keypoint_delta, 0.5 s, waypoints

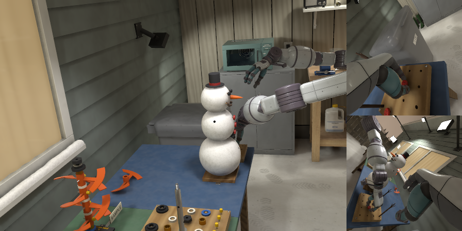R 423 558 2143, -53 83 -17, -55 -49 -67, 78, tips 21 9 153, 30 107 154, 6 107 154. L 270 892 1995, -21 97 -8, 38 0 -93, 6, tips 21 -39 153, 24 -77 155, 9 -54 90. Base. Camera 914, -3 32 95, 99 10 0

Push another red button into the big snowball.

R500500500498498497503502503t500500500m500499500 L535445483454488511461485500t501490498i501509497m500500494 B500500500
